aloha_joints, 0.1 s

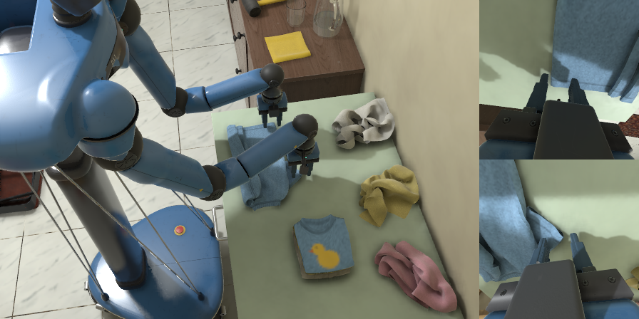R joints -24 26 75 0 -101 -66, 543 -8 831, 0 -1 -100, 100 1 0, 39. L joints -1 9 100 0 -109 -89, 485 210 832, 0 0 -100, -100 -1 0, 38. Torso joints 675. Base. Camera 297 -898 2172, 4 58 -81, 99 -13 -5
[-0.014, 0.159, 1.742, 0.001, -1.903, -1.551, 0.40, -0.423, 0.449, 1.317, -0.006, -1.771, -1.159, 0.42, 0.675, 0.000, 0.000, 0.000]

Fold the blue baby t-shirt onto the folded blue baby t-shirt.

[-0.014, 0.157, 1.732, 0.001, -1.890, -1.551, 0.40, -0.425, 0.447, 1.310, -0.006, -1.761, -1.156, 0.42, 0.675, 0.000, 0.000, 0.000]
